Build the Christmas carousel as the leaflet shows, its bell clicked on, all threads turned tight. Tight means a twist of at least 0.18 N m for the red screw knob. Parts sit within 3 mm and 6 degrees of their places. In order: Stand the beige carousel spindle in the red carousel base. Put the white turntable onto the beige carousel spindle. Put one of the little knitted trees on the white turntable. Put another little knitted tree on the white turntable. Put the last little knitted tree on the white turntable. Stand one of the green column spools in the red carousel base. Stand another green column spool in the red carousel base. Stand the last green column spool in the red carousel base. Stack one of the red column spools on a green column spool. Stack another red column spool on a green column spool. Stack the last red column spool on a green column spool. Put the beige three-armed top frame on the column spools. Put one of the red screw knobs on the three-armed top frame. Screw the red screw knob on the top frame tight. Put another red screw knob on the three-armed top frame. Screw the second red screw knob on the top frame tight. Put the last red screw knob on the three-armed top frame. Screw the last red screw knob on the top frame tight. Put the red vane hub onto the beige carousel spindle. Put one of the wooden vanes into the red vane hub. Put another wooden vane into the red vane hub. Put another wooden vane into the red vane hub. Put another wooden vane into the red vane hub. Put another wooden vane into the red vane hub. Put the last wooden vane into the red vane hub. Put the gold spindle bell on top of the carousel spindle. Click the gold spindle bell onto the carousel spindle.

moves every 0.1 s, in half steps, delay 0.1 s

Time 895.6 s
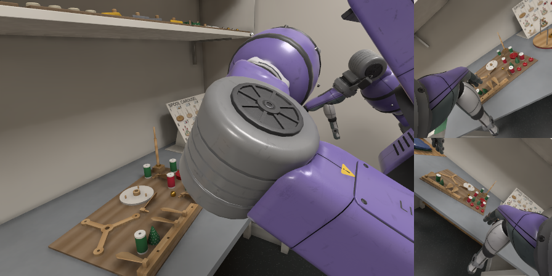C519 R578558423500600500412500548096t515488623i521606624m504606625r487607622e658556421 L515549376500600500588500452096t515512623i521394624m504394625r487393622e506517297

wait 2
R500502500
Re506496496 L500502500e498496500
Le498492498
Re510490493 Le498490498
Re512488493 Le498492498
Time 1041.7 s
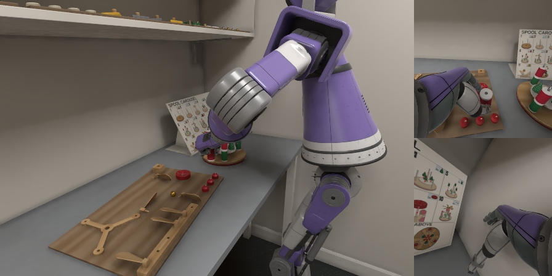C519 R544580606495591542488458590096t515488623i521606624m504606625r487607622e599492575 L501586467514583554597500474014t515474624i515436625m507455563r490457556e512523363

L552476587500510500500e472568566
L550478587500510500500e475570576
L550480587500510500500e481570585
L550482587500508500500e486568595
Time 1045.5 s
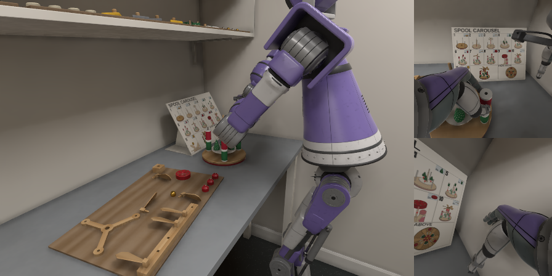C519 R544580606495591542488458590096t515488623i521606624m504606625r487607622e599492575 L534591542520584551593499464014t514474624i515436625m507455563r490457556e517560439

L500526500
L500508500
L500500500500502500500
hold
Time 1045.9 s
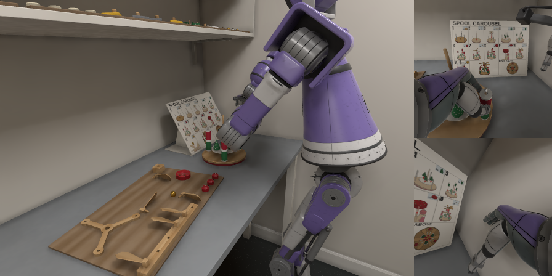C519 R544580606495591542488458590096t515488623i521606624m504606625r487607622e599492575 L534596542520584551593499464014t514474624i515436625m507455563r490457556e518561438

hold
Lt502489498i502511497
Lt501496499i501504499
Lt500501500i500499500
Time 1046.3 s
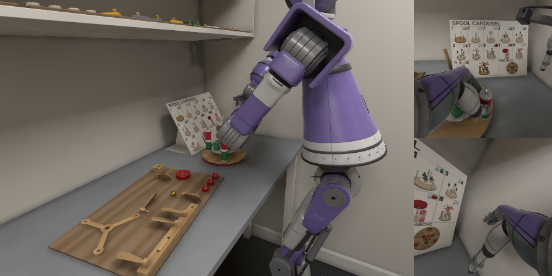C519 R544580606495591542488458590096t515488623i521606624m504606625r487607622e599492575 L534596542521584551593499463014t515474624i515436626m507455563r490457556e518561438

Li500499500
Lt500502500i500498500
Lt500502500i500498500
Lt500505500i500493500m500501502r500501501
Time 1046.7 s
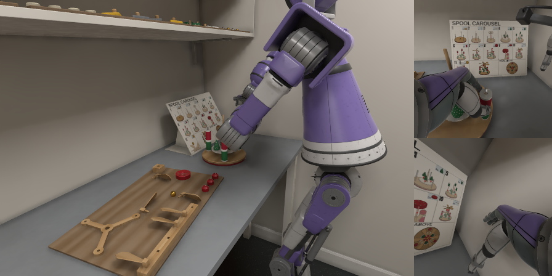C519 R544580606495591542488458590096t515488623i521606624m504606625r487607622e599492575 L534596542521584551593499463017t515476624i515434626m507455563r490457556e518561438

Lt500505500i500493500m500501505r500501505
Lt500503500m500502507r500502506
Lm499501507r500502506
L500496500m499500506r500501505
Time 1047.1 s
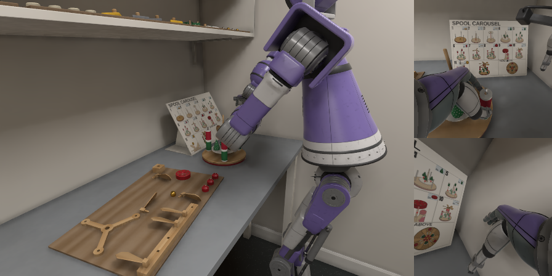C519 R544580606495591542488458590096t515488623i521606624m504606625r487607622e599492575 L534596542521584551593499463024t514481624i515427626m507457569r490459561e518561438

L500478500t501499500
L500458500r500500502e487488511
L500450500m500500501e485484515
L500454500
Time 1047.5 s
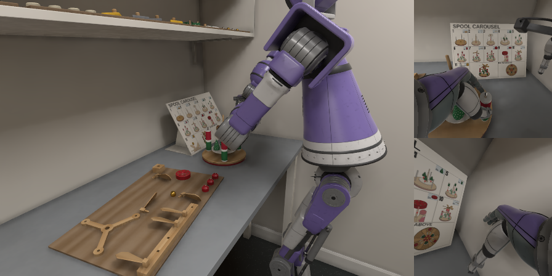C519 R544580606495591542488458590096t515488623i521606624m504606625r487607622e599492575 L534589542521584551593499463024t515480624i515426626m506456573r490460565e516559440

L500472500
L500492500
hold
hold
L500500500t500501500i500499500
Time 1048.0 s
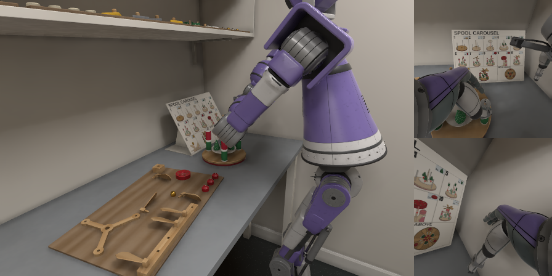C519 R544580606495591542488458590096t515488623i521606624m504606625r487607622e599492575 L534585542521584551593499463024t515480624i515426626m506457574r490460566e515558440

Lt499508501i499491501
Lt499519502i499482501
Lt500527499i500473498
Lt501524497i501478497
hold
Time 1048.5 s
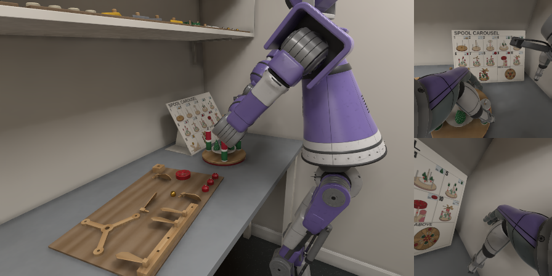C519 R544580606495591542488458590096t515488623i521606624m504606625r487607622e599492575 L534585541521584551593499463058t515502625i515402626m506457574r490460566e515558440

hold
hold
hold
L519492491t500490501i500505501
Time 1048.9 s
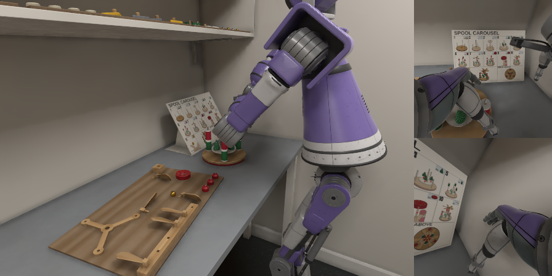C519 R544580606495591542488458590096t515488623i521606624m504606625r487607622e599492575 L534585541521584551593499463072t515512623i515394624m506457574r490460566e515558440

L537482476t500488502i500511502
L529478448t500487501i500511501e496506476
L507478423t500490498i500512496e481500449
L480482411t500490491i500512490e471494426
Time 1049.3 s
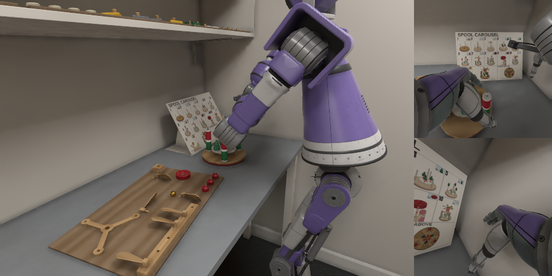C519 R544580606495591542488458590096t515488623i521606624m504606625r487607622e599492575 L539580531521584551593499464050t515497624i515409625m506457574r490460566e515559435

L460486406t500489484i500512484e464486406
L448492409498500500500t500491485i500510487e461476398
L440494412t500496491i500503492e465466390
L434496414t500499498i500499500e468456384
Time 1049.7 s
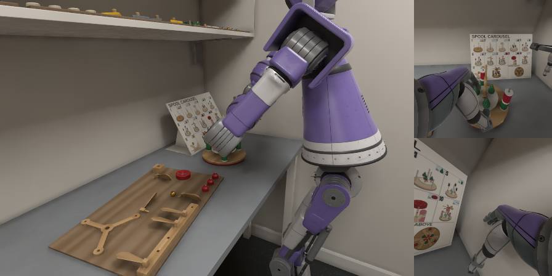C519 R544580606495591542488458590096t515488623i521606624m504606625r487607622e599492575 L529578511520584551593499464031t516485608i516423608m506457574r490460566e507555412

L436500416t500496499i500502500m500500499r500500499e477448385
L432500416t500499500i500501500m500500501r500500501e483438385
L431500418t500497499i501504498m500500499r500500499e493428388
L431502420t501495499i501505498m500500497r500500497e501420394
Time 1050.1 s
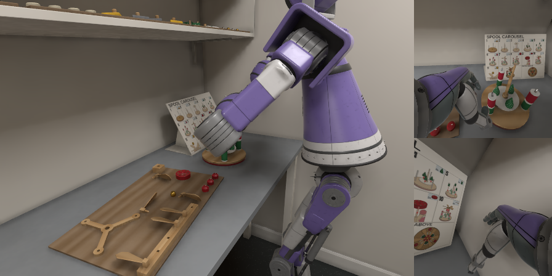C519 R544580606495591542488458590096t515488623i521606624m504606625r487607622e599492575 L514578493520584550593499464028t516483608i516424608m506457574r490460566e504541387

L429502420500498500500t500500499i500500499m500500501r500500501e510416403
L431506422498496500500m500500502r500500502e515422419
L427506423496494500500
L429506426496492500500t500501500
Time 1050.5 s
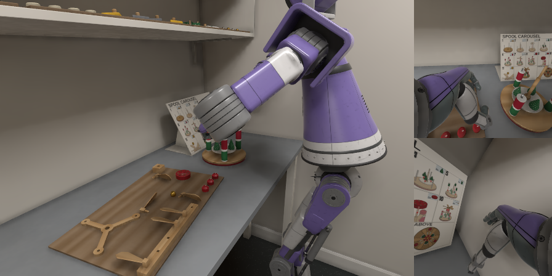C519 R544580606495591542488458590096t515488623i521606624m504606625r487607622e599492575 L499579475519585550594499466028t516483607i516424607m506457574r490460566e507524369

L427506425494490500500
L427508427494488500500
L429510426494488502500
L427512427492488503500
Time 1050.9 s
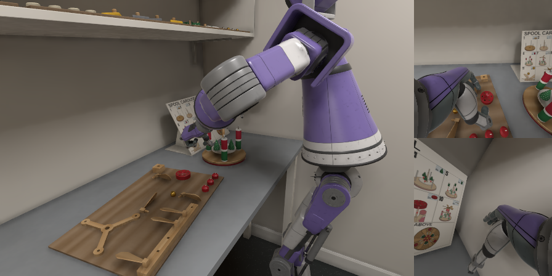C519 R544580606495591542488458590096t515488623i521606624m504606625r487607622e599492575 L483580458514587548597498474028t516483607i516424607m506457575r490460566e512511360

L427512427492488501500
L427512429492486501500
L427514429492486503500
L427516429492486503500
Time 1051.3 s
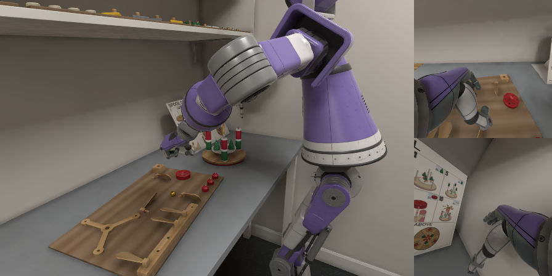C519 R544580606495591542488458590096t515488623i521606624m504606625r487607622e599492575 L466583442509590544599498484028t516483607i516424607m506457575r490460566e514505356

L427518431492486501500
L425520431492486501500
L423522429492484503500
L428524432492486503500
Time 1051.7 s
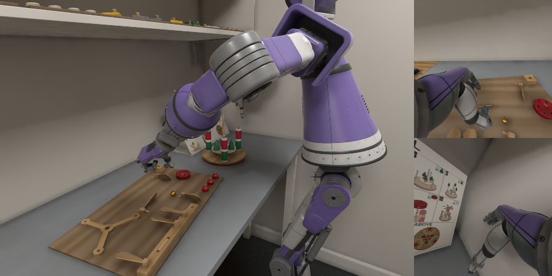C519 R544580606495591542488458590096t515488623i521606624m504606625r487607622e599492575 L450588426504592539600498495028t516483607i516424607m506457575r490460566e514505356

L430526434490486503500
L426530433492486503500
L428534434492488503500
L430544434492488503500
